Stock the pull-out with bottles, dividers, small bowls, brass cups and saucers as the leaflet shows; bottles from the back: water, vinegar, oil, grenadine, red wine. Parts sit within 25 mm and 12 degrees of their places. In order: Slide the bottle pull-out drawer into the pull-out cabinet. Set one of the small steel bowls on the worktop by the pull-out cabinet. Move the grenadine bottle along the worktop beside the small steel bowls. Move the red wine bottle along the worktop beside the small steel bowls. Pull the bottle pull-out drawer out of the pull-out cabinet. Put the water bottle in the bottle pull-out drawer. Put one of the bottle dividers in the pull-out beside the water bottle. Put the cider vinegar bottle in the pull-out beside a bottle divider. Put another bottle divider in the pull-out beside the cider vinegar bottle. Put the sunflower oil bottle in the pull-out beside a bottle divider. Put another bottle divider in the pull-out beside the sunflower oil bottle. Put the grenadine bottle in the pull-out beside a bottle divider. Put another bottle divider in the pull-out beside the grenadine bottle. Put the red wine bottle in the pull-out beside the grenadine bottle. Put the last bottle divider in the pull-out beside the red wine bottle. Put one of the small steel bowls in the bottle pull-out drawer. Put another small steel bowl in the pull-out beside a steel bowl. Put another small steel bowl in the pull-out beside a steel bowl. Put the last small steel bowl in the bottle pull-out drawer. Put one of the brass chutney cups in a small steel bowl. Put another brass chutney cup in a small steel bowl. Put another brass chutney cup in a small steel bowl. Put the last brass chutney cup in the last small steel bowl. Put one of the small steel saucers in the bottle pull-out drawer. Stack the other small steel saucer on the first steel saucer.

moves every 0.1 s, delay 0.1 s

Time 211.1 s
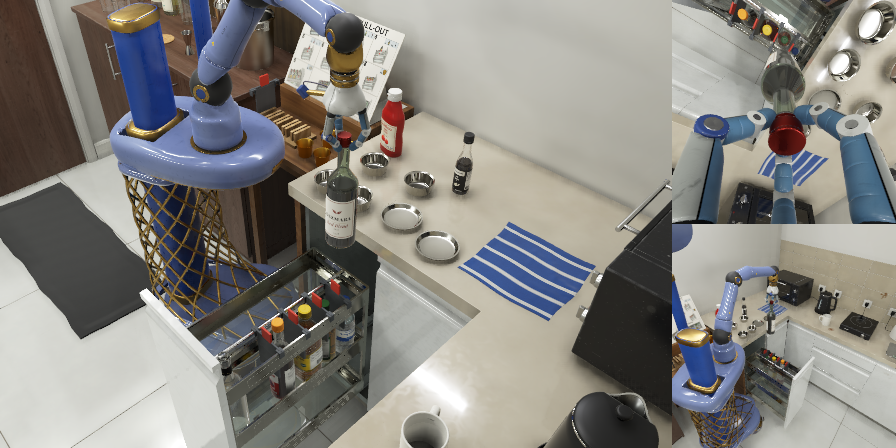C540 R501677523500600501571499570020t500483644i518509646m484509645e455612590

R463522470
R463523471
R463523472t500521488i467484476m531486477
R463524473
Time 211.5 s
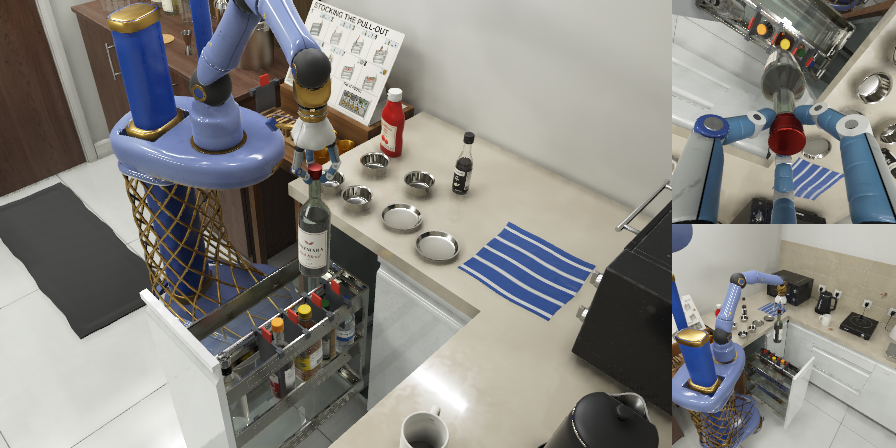C540 R484688510500600501571499570020t500483644i518509646m484509645e453614583

R462525474
R462525474
R462524475
R464524477e498512479
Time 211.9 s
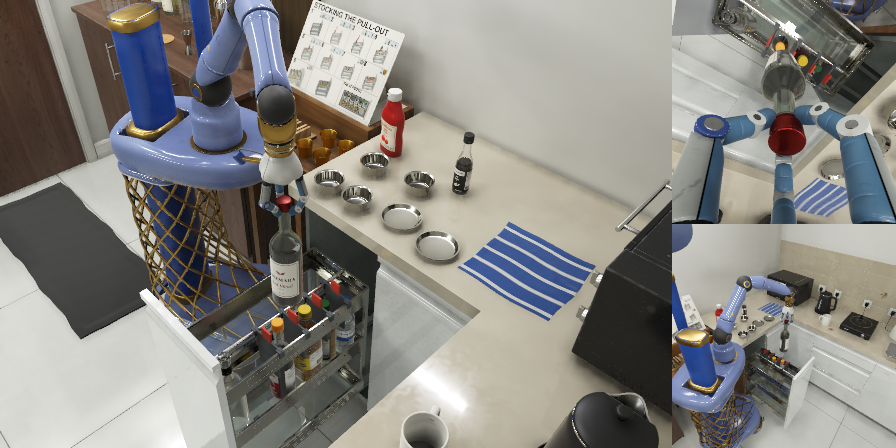C540 R468701498500600501571499570020t500483644i517509646m484509645e451617574

R466524479
R471521481
R475517484
R481513488i467484476m532487477
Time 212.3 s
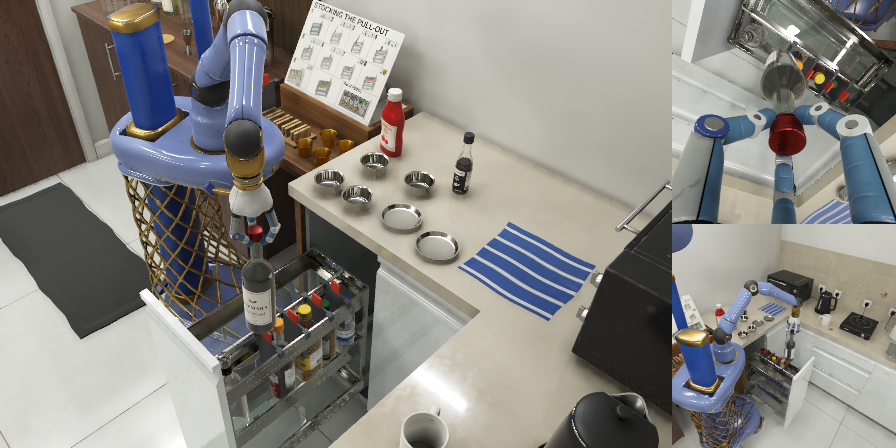C540 R453713489500600501571499570020t500483644i517509646m484509645e450623564

R485510491
R490507494
R494504497
hold
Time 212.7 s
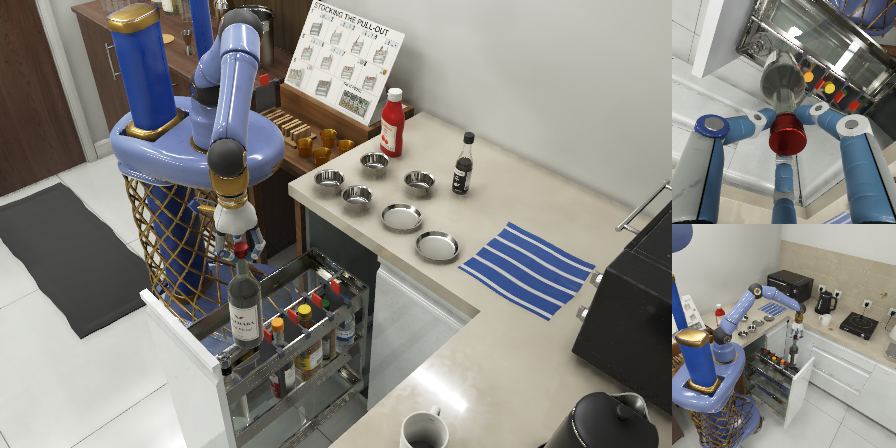C540 R446720484500600501571499570020t500484644i518509646m484509645e448627558

R499497501
hold
hold
hold
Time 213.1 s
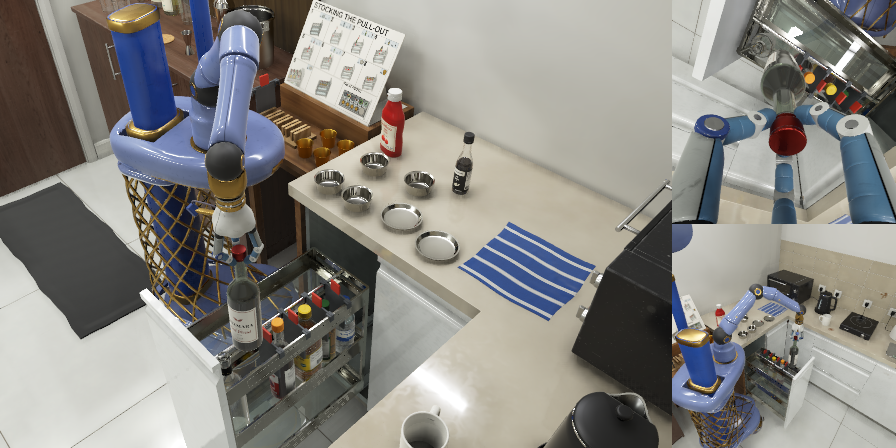C540 R445721484500600501571500570020t500484644i518509646m484509645e448627558

hold
hold
R500495501
hold
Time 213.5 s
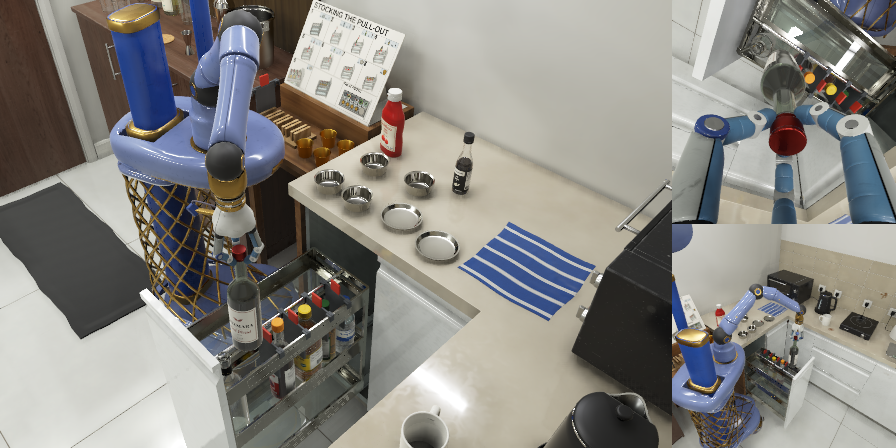C540 R445721484500600501571500570020t500484644i518509646m484509645e448627558

Rt500519489i466485476
hold
hold
R500498501
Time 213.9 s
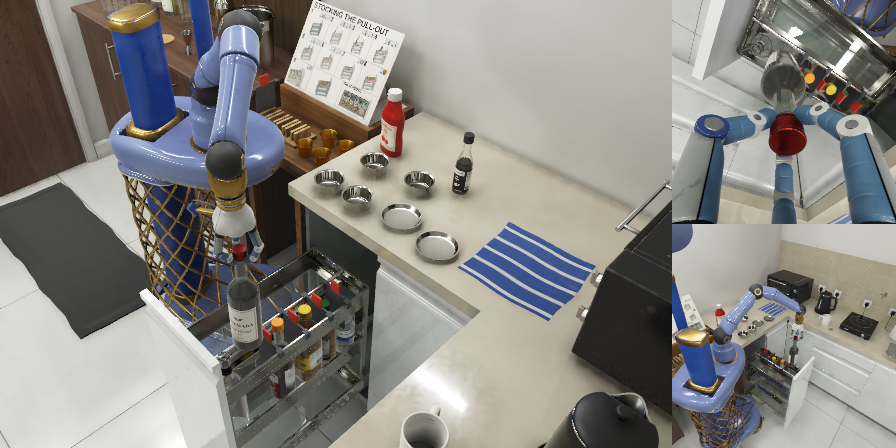C540 R445721484500600501571500570020t500483644i517509646m484509645e448627559

R500502502
R501508502
R501515503
R501523503
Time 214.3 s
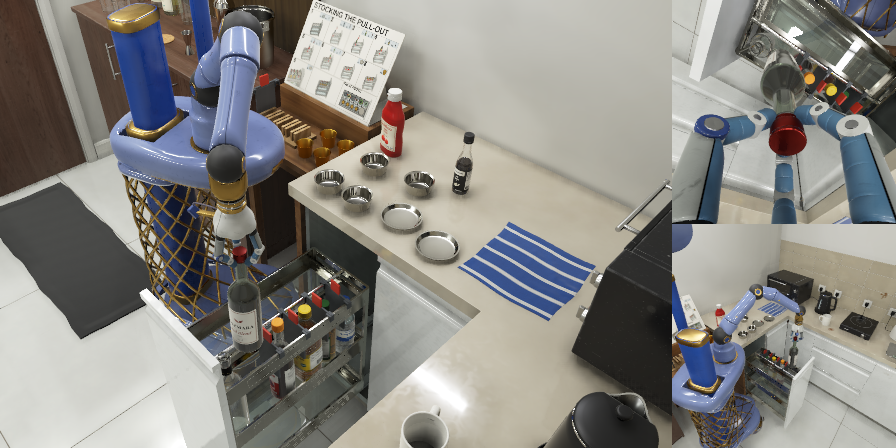C540 R446724484500600501571499570020t500483644i517509646m484509645e448627558

R501530503
R500536502e507516489
R500540502e507519487
R500542502500500499500e504521485
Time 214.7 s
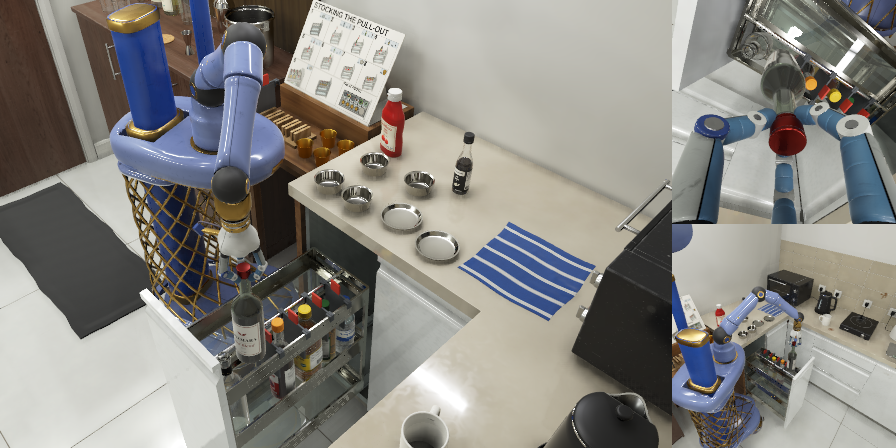C540 R446738485500600501571499571020t500483644i517509646m484509645e450633554

R500543502
R501545503
R501545503500500499500
R500545503
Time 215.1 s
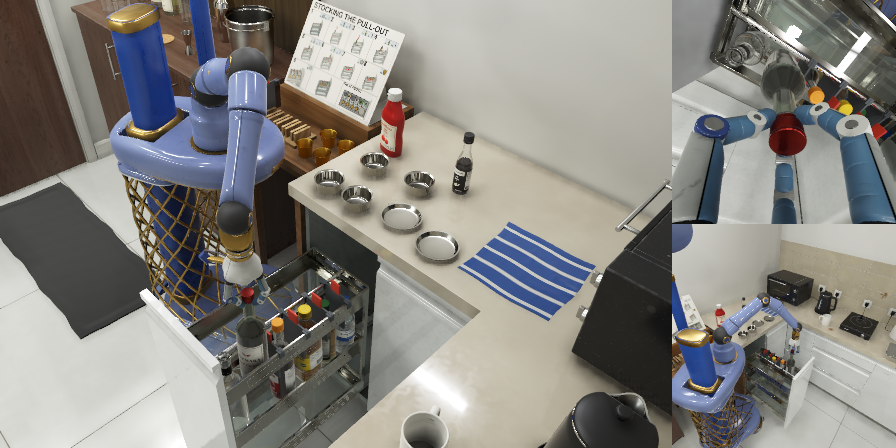C540 R447759486501600502571498571020t500484644i517509646m484509645e452644546

R500545502e500531484
R501544502499500499500e501532486
R501541502t500518490i466486475e499531487
R500535501e498527490
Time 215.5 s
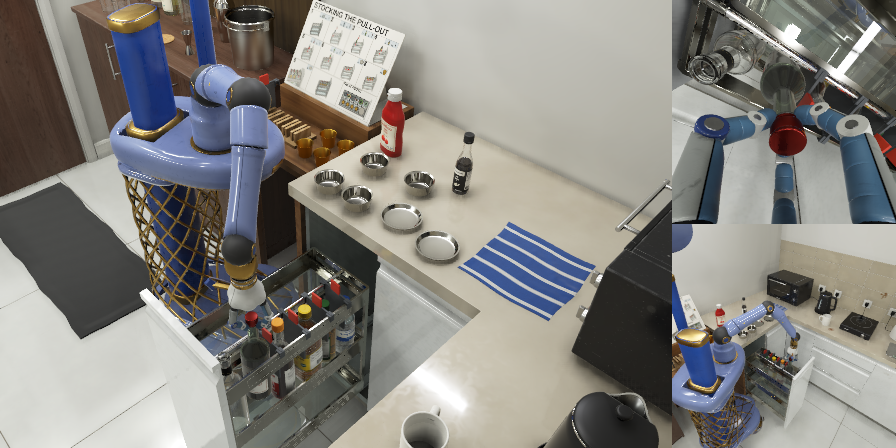C540 R447781487502600502571497571020t500484644i518509646m484509645e451658539

R500528501e498524492
R500521501e498517495
R500514500e498512496
R500508500e499507498
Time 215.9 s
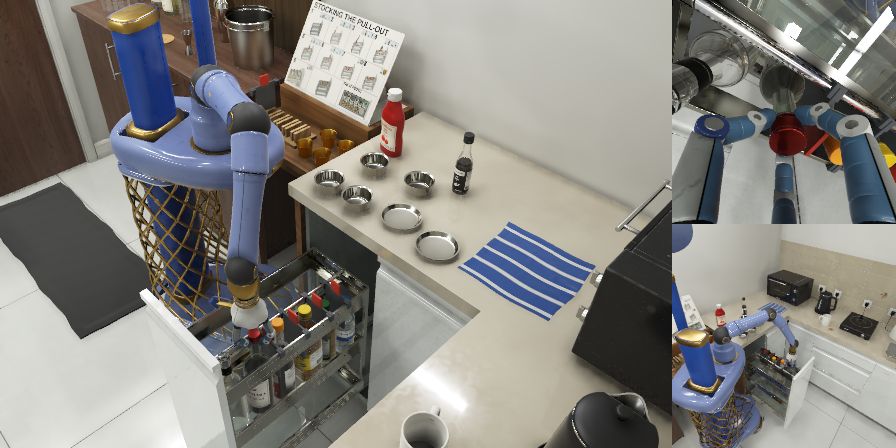C540 R447797487502600502571497571020t500483644i517510646m484509645e451671535

R500504501e500504499
R500500501e500500500
R500499501e500499500
Re500499500
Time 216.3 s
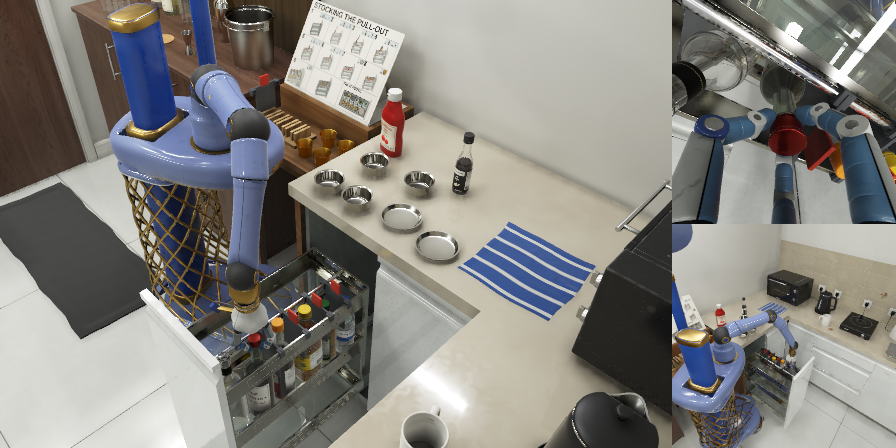C540 R447800487502600501571497571020t500484644i517510646m484509645e450673535

hold
R500502501t500514493i473488483m525488484
Rt500505498i490496496m510496496
R500501501t500499500i500500501m500501500
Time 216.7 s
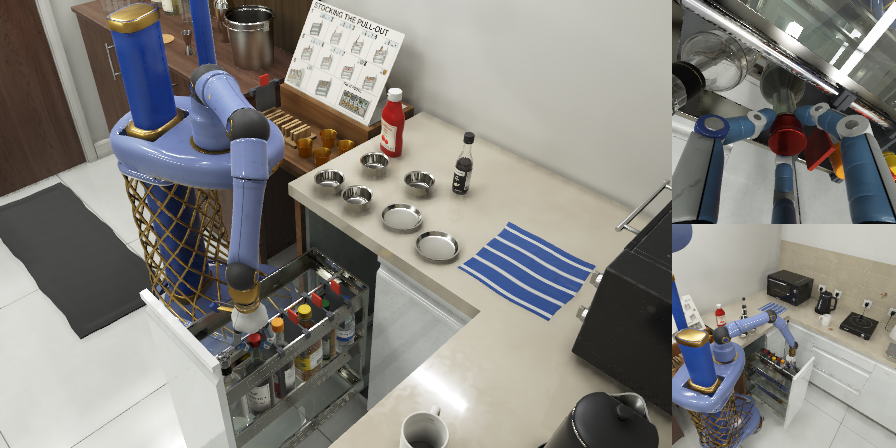C540 R447800487502600501571497571020t500483644i517510646m484509645e450673535

Rt500499500i501501500m499501500
Rt500499500i501501500m499501500
Rt500498500i501501500m499501500
Rt500494500i505503500m495503500
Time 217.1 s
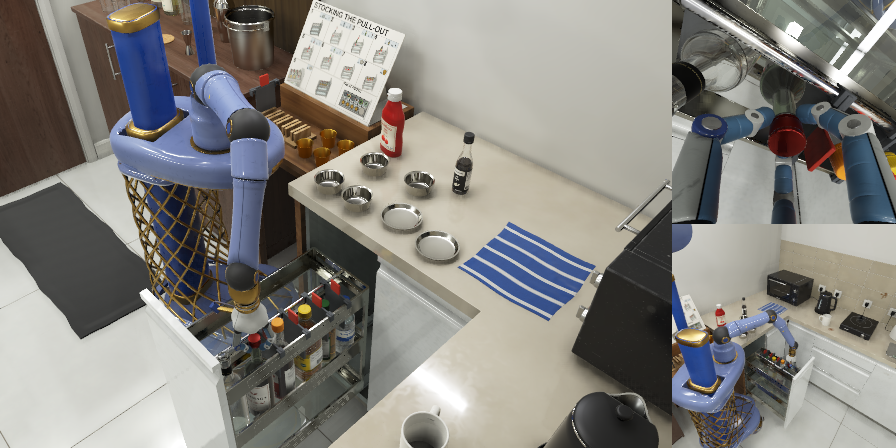C540 R447800487502600501571497571025t500481645i519511646m482510646e450673535

Rt500490501i506504500m493505500
Rt500490501m494504501
Rt500494501
Rt500499501
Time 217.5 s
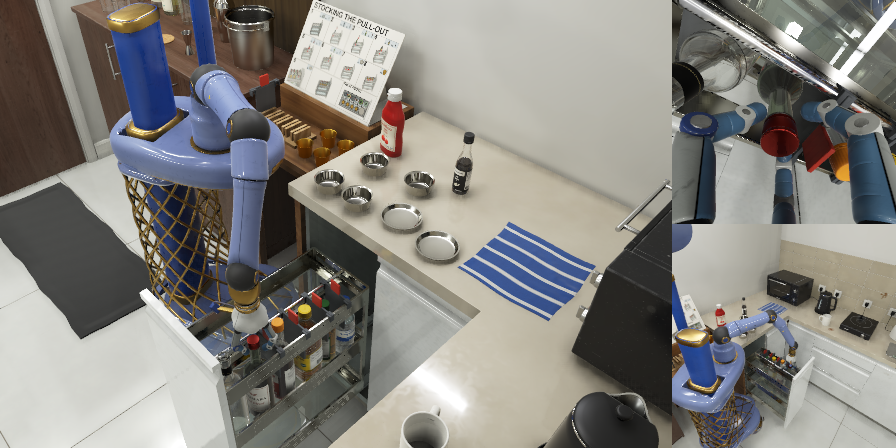C540 R447800487502600501571497571042t500470646i525514646m475514646e450673535

hold
hold
hold
hold
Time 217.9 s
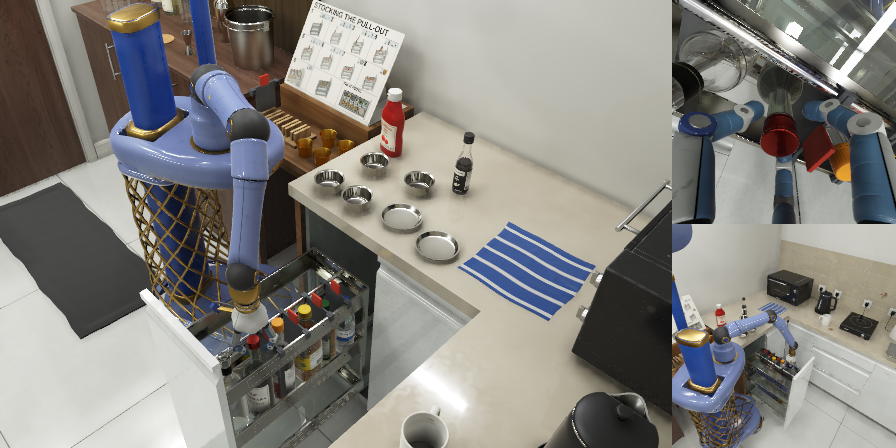C540 R447800487502600501571497571043t500470647i525515646m475515647e450673535

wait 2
R500500499
hold
R500500500
hold
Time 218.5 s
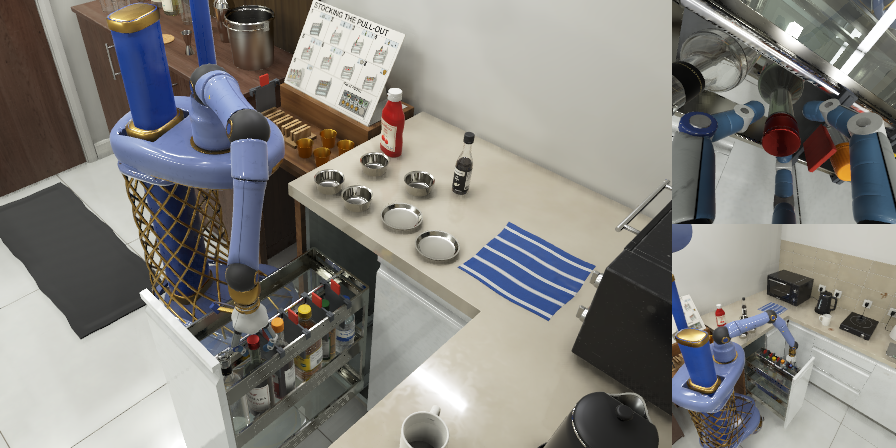C540 R447800487502600501571497571043t500470647i525515646m475515647e450673535

hold
R500495500
R500489500
R500479500
R499468499t500503500i498499500m502499500
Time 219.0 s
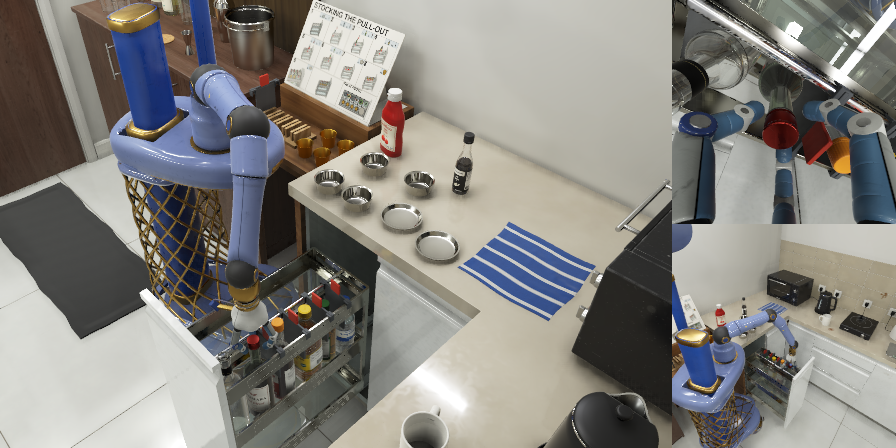C540 R447797487502600501571497571043t500470647i526515646m475515647e450671535

R499458500t500505500i496498500m504498500
R500452502501500500500t500505500m504498500e504465513
R504453507t500505500i496498500m504498500e507465517
R509457515t500501500i499499500m501499500e507463521
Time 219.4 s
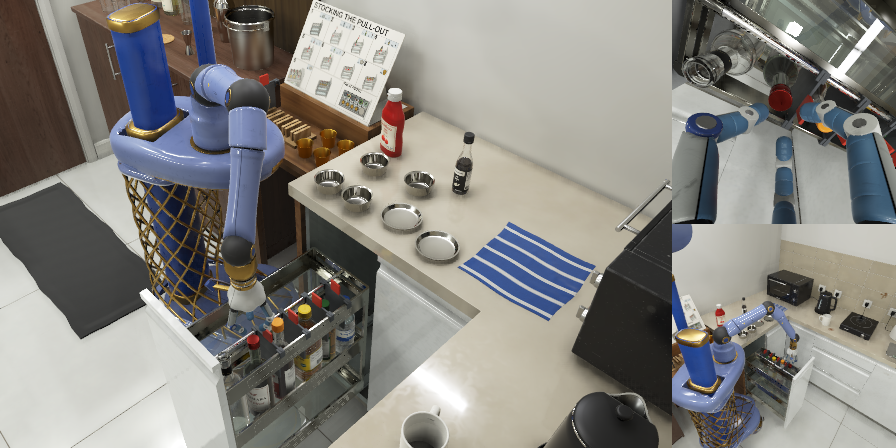C540 R447778487503600501571497571034t500475647i522513646m478513647e451657540

R514462525501499500500t500507497i491495496m509495496e509463525
R518466534501498500500t500502500i499499500m502499500
R521469538501498501500t500504499i496498499m504498499
R522471540t500508497i490494496m510494496
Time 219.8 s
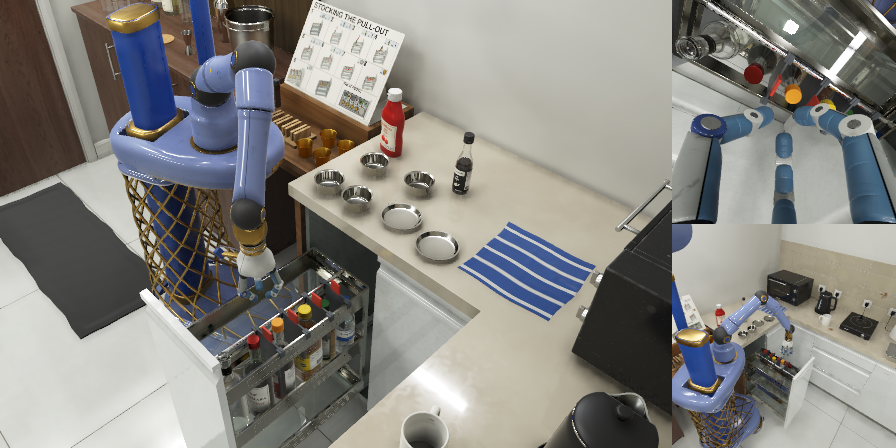C540 R454762499503600501570497572024t500480646i518510645m483510645e454640550

R523472541501498501500t500498501i501501501m498501501
R523472541
R523471541501498500500e506474540
R523472541501498500500
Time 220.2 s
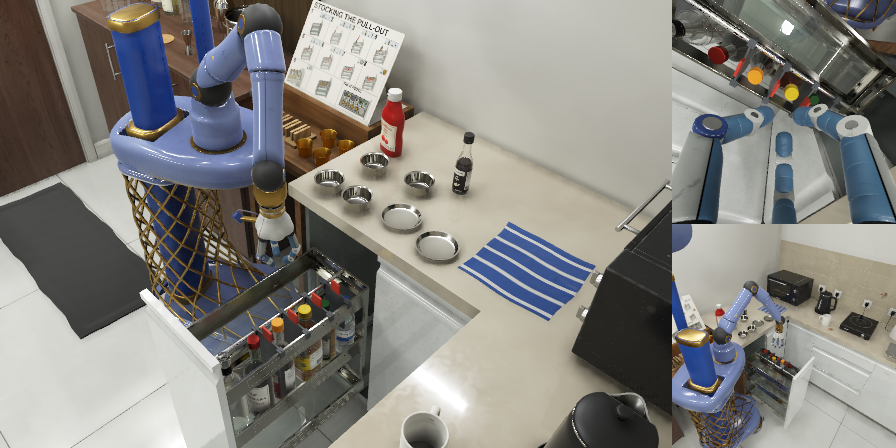C540 R466748519503600501568498574025t500479647i518510646m482510646e458623571

R523473542501498501500
R521473542500498501500
R519477544500497500500
R516481547501496500500
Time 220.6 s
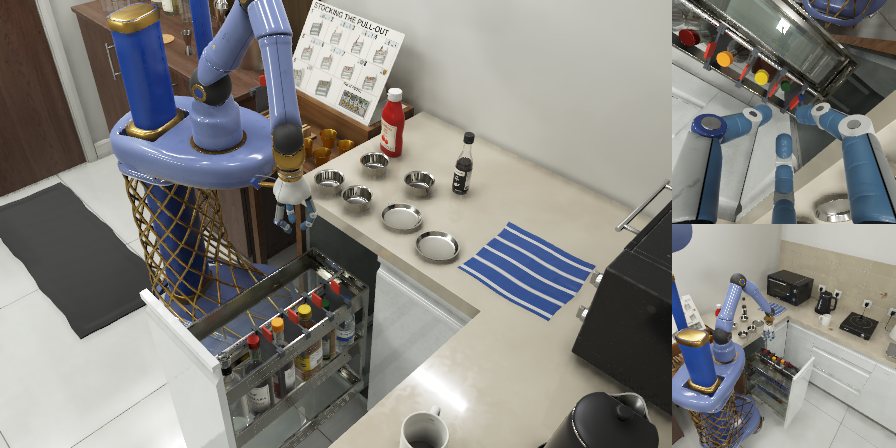C540 R474738535502600500565498576027t500478647i518511646m481511646e457615584

R512486550501495501500
R510489552501495501500
R509490553501495500500
R508491553501494500500
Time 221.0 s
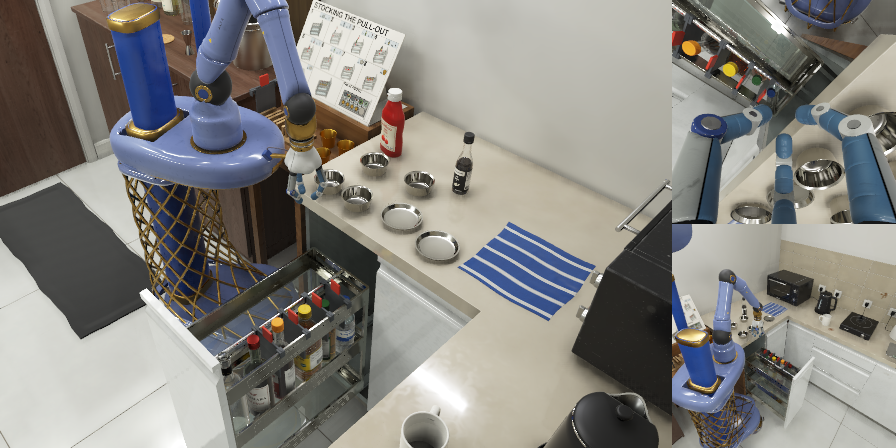C540 R480732557502600500560498580027t500478647i518511646m481511646e450608599

R508491553500494501500
R508491553500494501500
R508491553501495500500
R508491553501495500500
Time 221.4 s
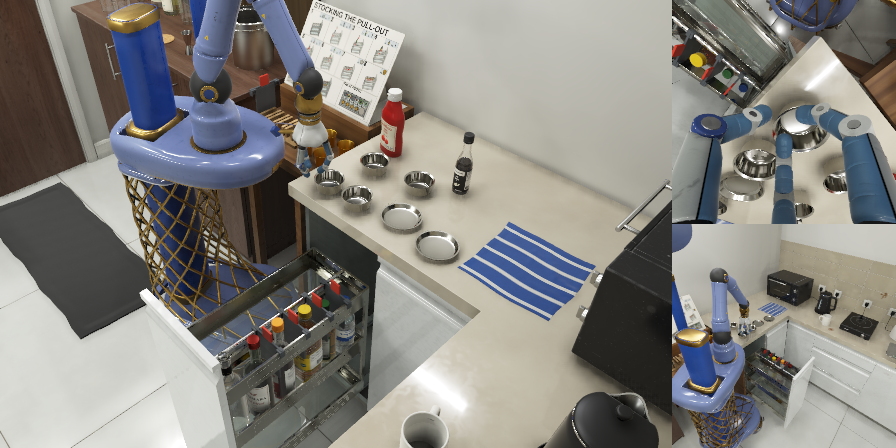C540 R483728581501600500553500585027t500478647i518511646m481511646e440603608

R508491554501494501500
R508491554501494501500
R507491553501494500500
R505491553501494500500
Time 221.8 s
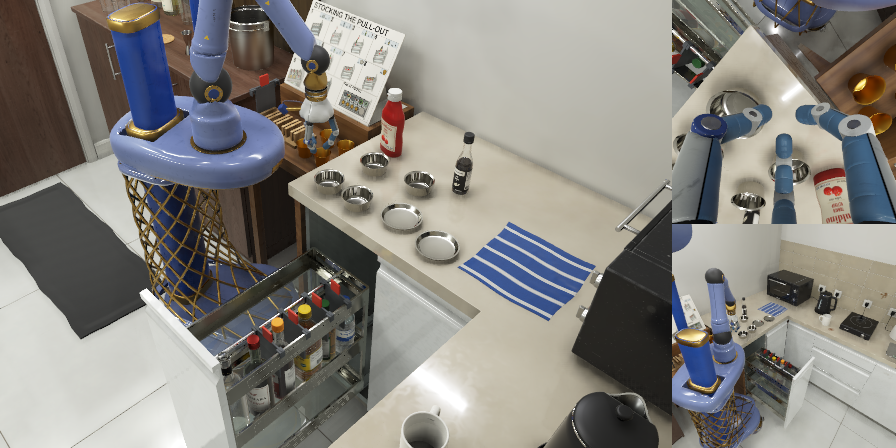C540 R487724604501600499545500589027t500478647i518511646m481511646e433601613

R500492552501495500500
R493493551501496500500
R484494550502497501500
R478495548501497501500
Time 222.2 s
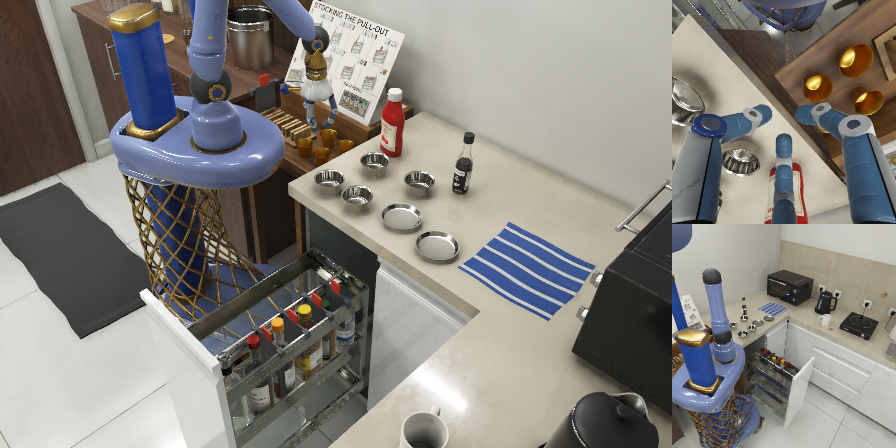C540 R486721627501600499539500592027t500478647i518511646m481511646e430601616

R475495547501497500500
R473495548
R472495547501498501500
R472496547501498501500
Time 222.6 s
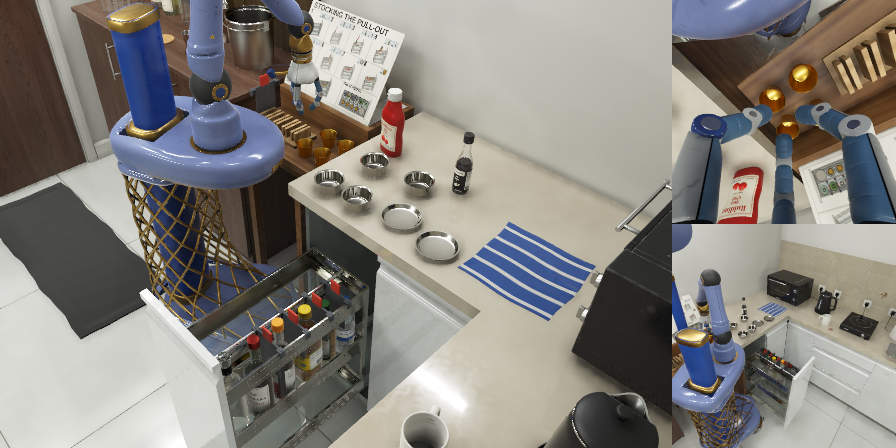C540 R475719648502600499536500593027t500478647i518511646m481511646e425600617

R473496548501498501500
R473496548501497501500
R472496548
R472495548501498501500
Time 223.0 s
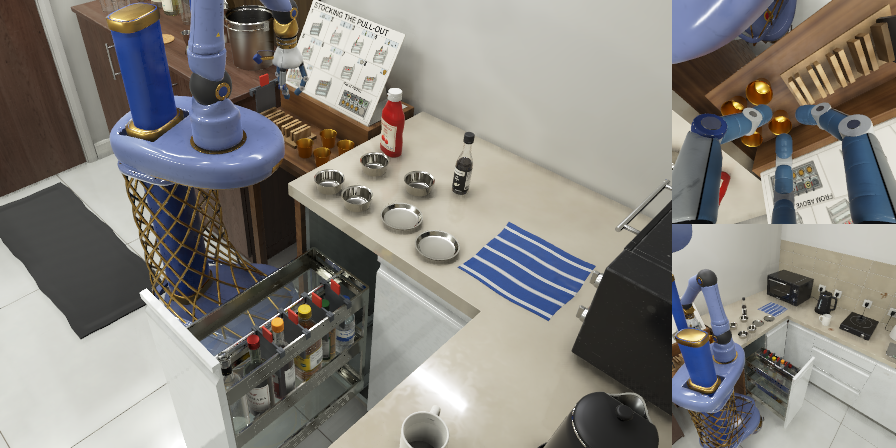C540 R463717669502600499532500595027t500478647i518511646m481511646e424601621

R472495547501498502500e502504521
R473496547501498502500
R472496548501497501500
R473497547
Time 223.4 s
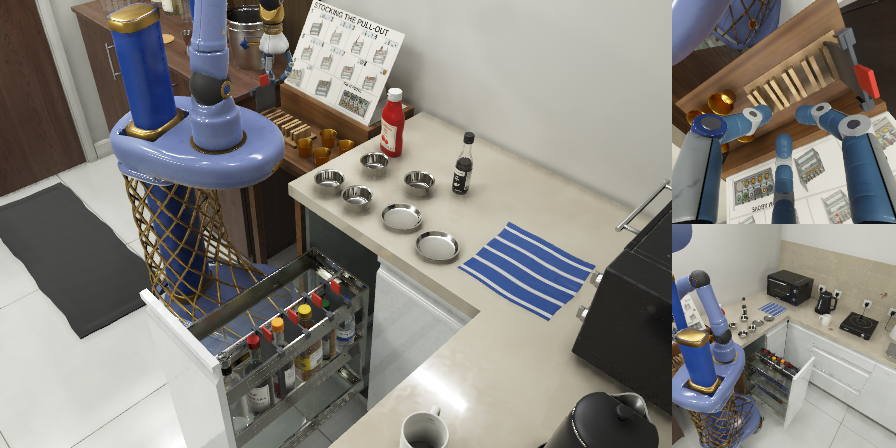C540 R452715689501600499529501596027t500478647i518511646m481511646e425602630

R476500541501498501500
R481503534
R487506523501499501500
R492507513
